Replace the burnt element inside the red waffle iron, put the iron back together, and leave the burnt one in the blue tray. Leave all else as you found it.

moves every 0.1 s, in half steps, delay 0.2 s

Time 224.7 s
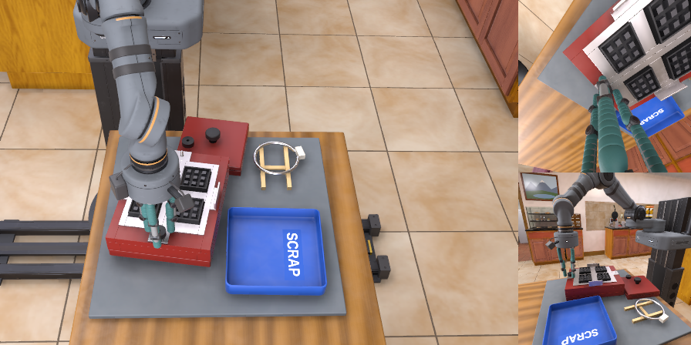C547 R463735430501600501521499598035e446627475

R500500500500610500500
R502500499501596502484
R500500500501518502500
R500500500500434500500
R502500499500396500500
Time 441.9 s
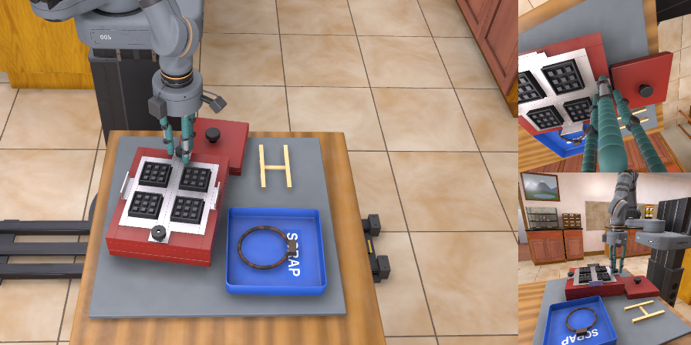C547 R469735487500600500442500581035e437618511

R502500499500390500500
R500500500500388500500
R498500501498390501500
R500500500498390501500
R500500500501390502500
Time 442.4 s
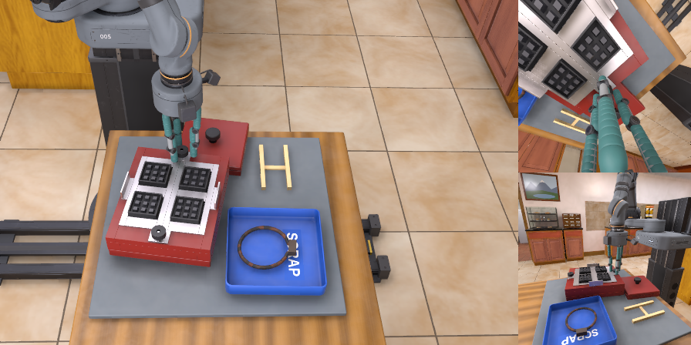C547 R468735487501600500400501491035e438616510

R502500499501388502500
R500500500500390500500e501500498
R500500500500390500500
R498498501498390501500
R500500500498388501500
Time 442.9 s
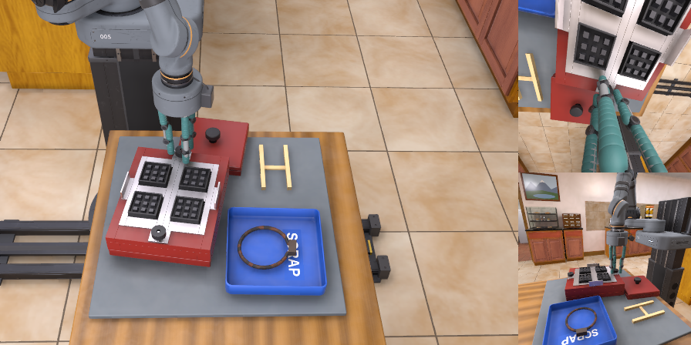C547 R468735487501600500458501409035e439615509

R501500502501390502500
R500500500501390502500
R500500500500390500500e499504498
R500500500500390500500
R500500500498390501500
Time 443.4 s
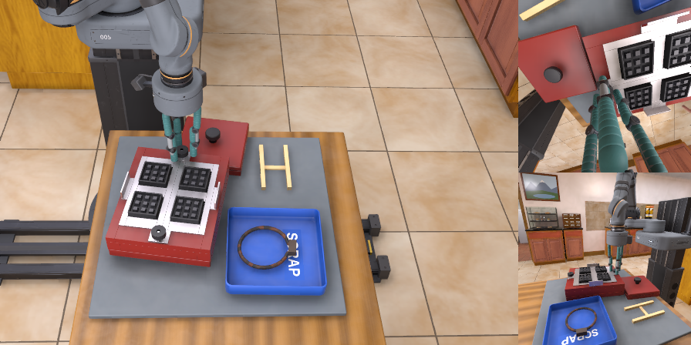C547 R468735487500600500557500418035e440614509

R500500500498390501500
R500500500500388500500
R500500500500390500500
R500500500498406501484
R500500500500482500500
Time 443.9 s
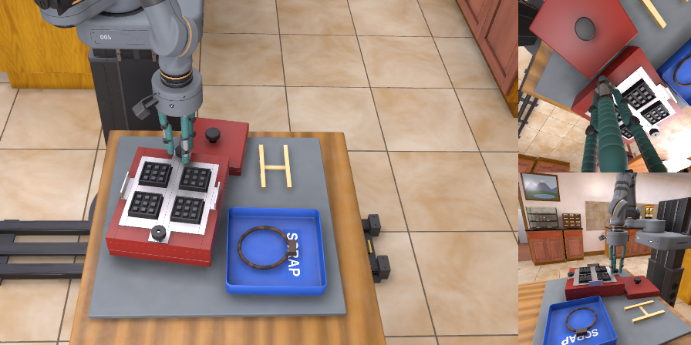C547 R468735487501600500600499508035e440614508

R500500500500564500500
R500500500500604500500e497506503
R500500500500612500500
R500500500502612499500
R500500500502610499500
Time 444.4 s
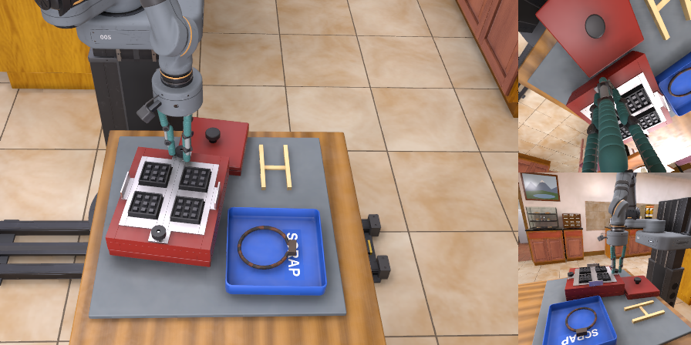C547 R468735487500600500598500482028e440614509

R501500502502612499500
R501500502500612500490
R501500502499610498500e493506504
R501500502501610498500
R501500502501610498500
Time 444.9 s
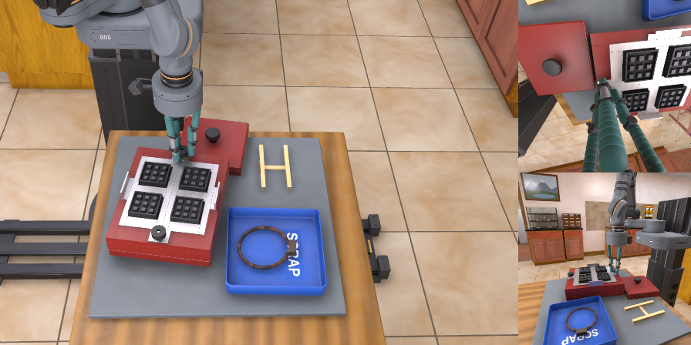C547 R468735487500600500534500406026e440615509

R501500502501610498500
R502500501499610498500
R502500501499610498500
R502500501499612498500
R502500501499610498500
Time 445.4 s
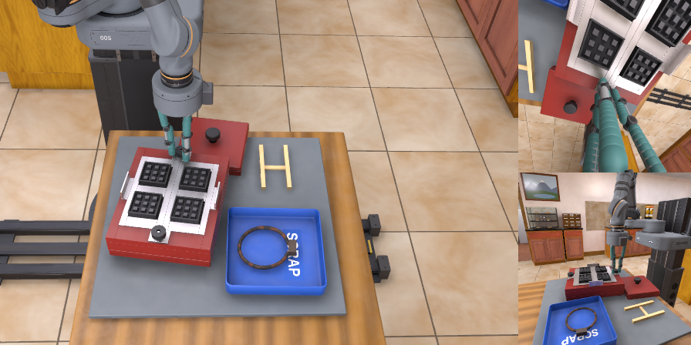C547 R468735487500600500436500423026e439615509

R502500499499610498500e490508509
R502500499499612498500
R500500500499610498500
R500500500499610498500
R500500500499612498500
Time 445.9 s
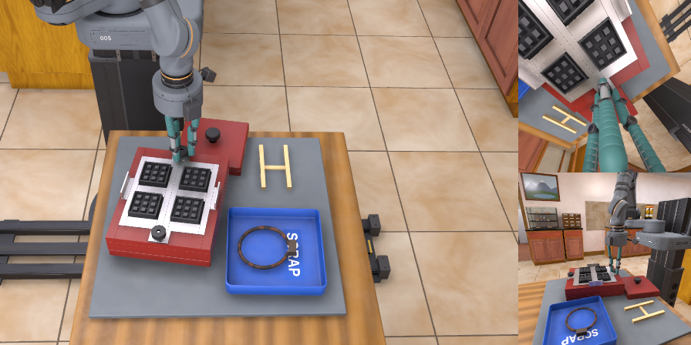C547 R468735487500600500401500517026e438617510

R500500500499610498500
R500500500499610498500e490508509
R500500500499610498500
R500500500499610498500
R500500500500610500500
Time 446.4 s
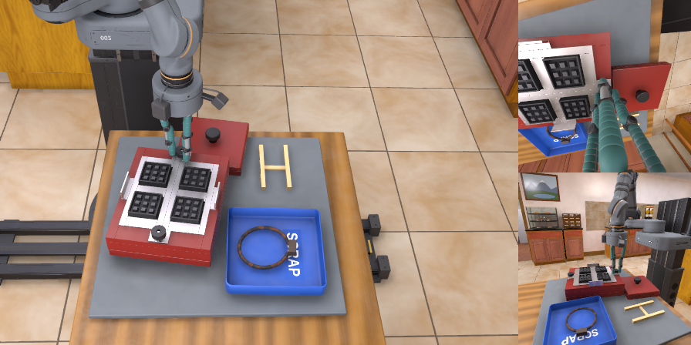C547 R468735487500600500465500594026e436619512

R500500500500610500500
R498500501500602500500
R498500501500566500500
hold
hold
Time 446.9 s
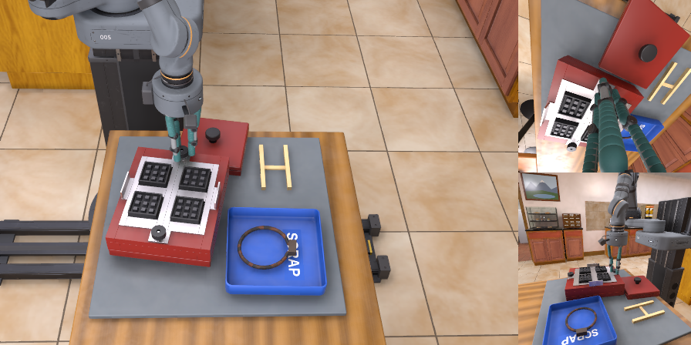C547 R469735487500600500558500582026e436620512

hold
R498500501500454500510
R498500501500408500509
R500500500500390500500
R502500499500390500500
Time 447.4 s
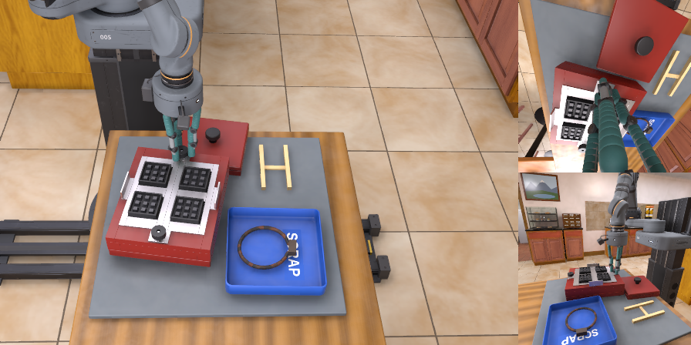C547 R468735487500600500541500591030e436619512

R500500500500390500500e498496501
R500500500500390500500
R500500500498388501500
R502500499498390501500
R502500499500390500500
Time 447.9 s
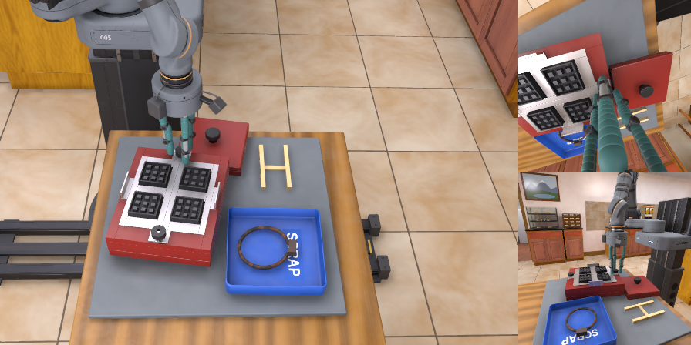C547 R468735487500600500442500581035e437618511

R498500501500390500500
R498500501500390500500
R500500500500390500500
R502500499501390502500
R500500500501390502500
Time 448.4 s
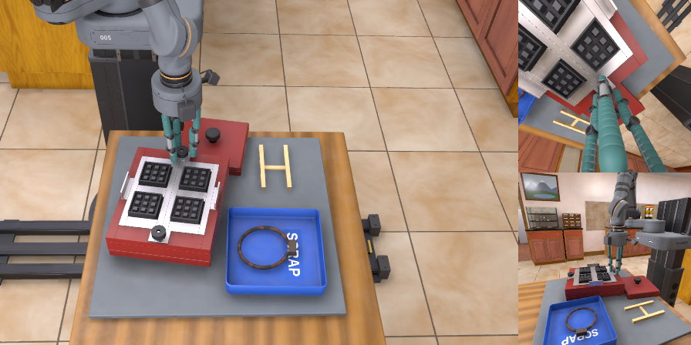C547 R468735487501600500400501491035e438616510

R500500500500390500500e501502502
R500500500500392500500
R498500501498390501500
R500500500498390501500
R502500499500390500500
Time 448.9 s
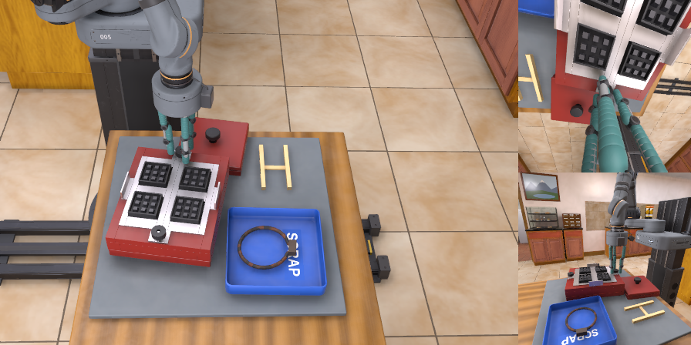C547 R468735487500600500457500410035e439616510

R500500500501390502500
R500500500500390500500
R500500500500388500500
R500500500498390501500
R500500500498392501500
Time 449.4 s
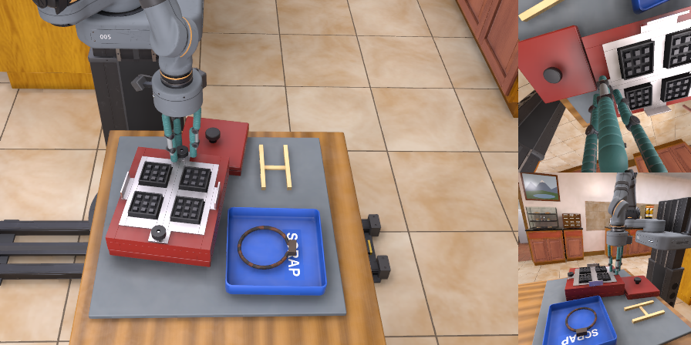C547 R468735487501600500557500418035e440614508

R500500500500388500500e498502501
R500500500501388502500
R500500500499390502500
R502500499498406501484
R500500500500482500500
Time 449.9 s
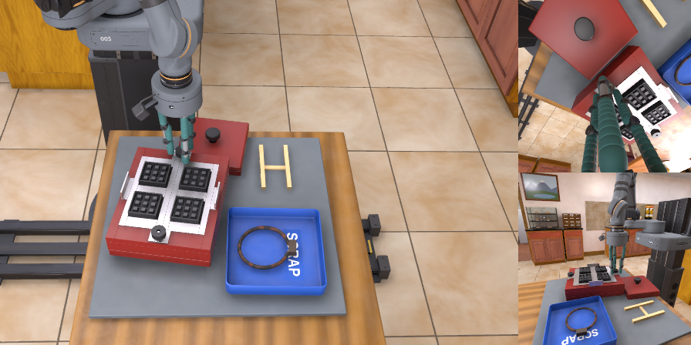C547 R468735487500600500600500507035e440614508

R498500501500566500500
R500500500500604500500
R500500500500610500500
R500500500501610498500
R501500502501612498490e490504503
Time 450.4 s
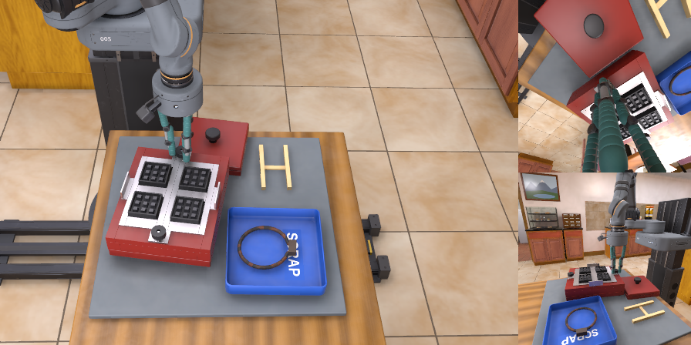C547 R468735487500600500598500481027e441614508

R501500502502612499500
R501500502502612499500
R501500502501612498500
R501500502501610498500
R501500502501610498500
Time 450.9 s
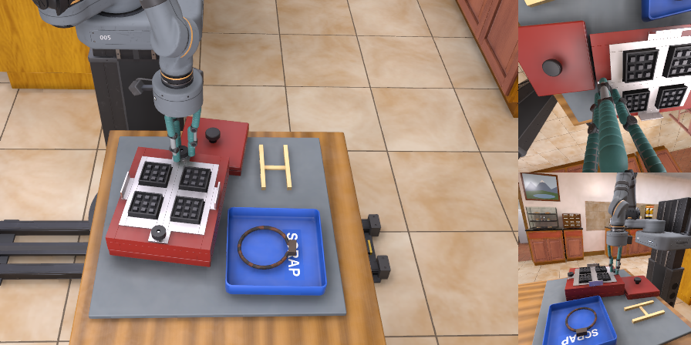C547 R468735487500600500533500406026e440615509

R501500502501612498500
R501500502501612498500
R501500502499612498500
R501500502499610498500
R501500502499610498500
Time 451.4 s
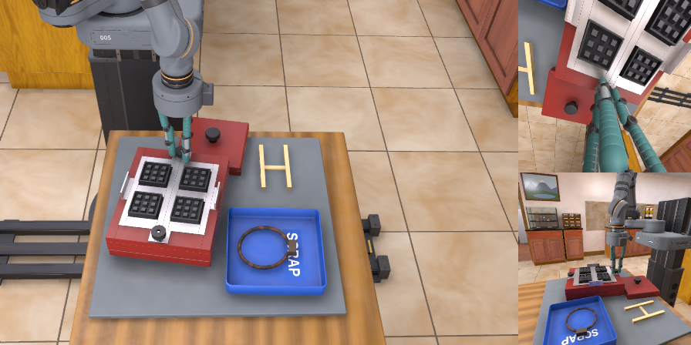C547 R468735487499600500435500424026e440615509

R501500502499610498500
R501500502499612498500
R501500502499612498500
R501500502499610498500
R501500502499612498500e482518518
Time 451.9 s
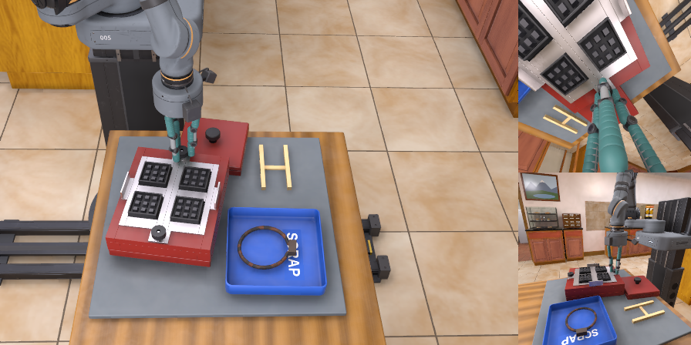C547 R468735487500600501402499518026e439616509

R500500500499612498500
R500500500498614499500
R500500500499614498500
R500500500500614500500
R500500500500614500500
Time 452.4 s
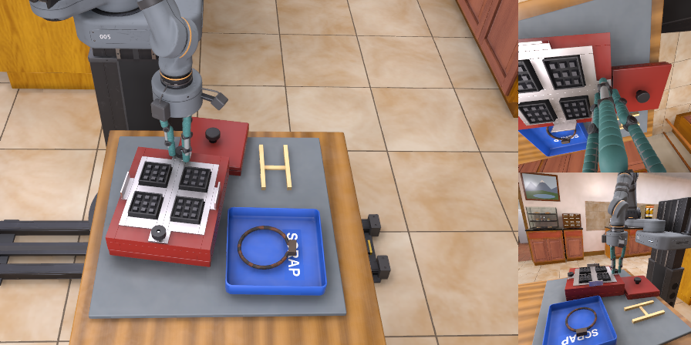C547 R468735487500600500464500593026e436618512

R500500500500600500500
R498500501500580500500
R498500501500564500500
R499500502501550498500
R501500502501532498500
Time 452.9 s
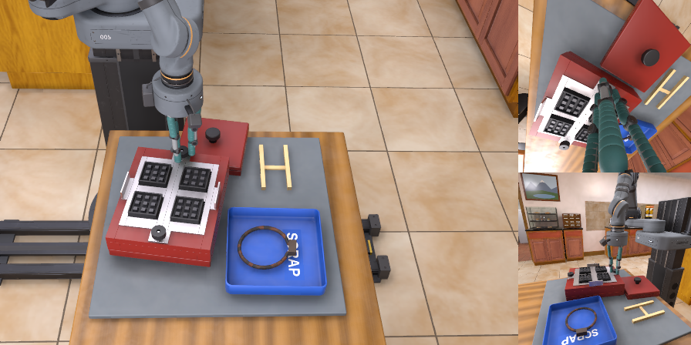C547 R468735487500600500545500589026e436619512

hold
hold
R500500500500502500514
hold
hold
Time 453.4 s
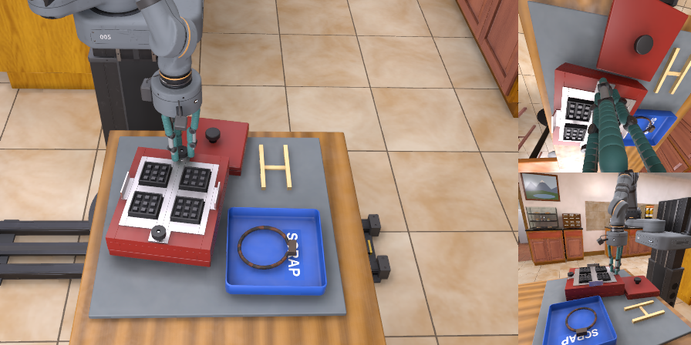C547 R468735487501600500561499580026e435619513

hold
hold
hold
R500498500
R500488500
R500476500
